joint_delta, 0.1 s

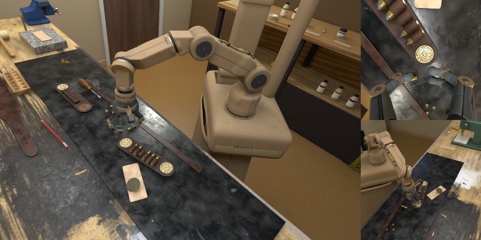R joints 73 55 60 -16 75 -33, 197 -394 48, 9 -1 -100, 44 -90 5, 24, tips 0 -20 108, 10 18 109, -10 18 109. Torso joints 506. Camera 714 -256 583, -74 5 -67, -3 99 11

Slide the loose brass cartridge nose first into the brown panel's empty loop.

R513476545525460583501t500500500i500500500m500500500
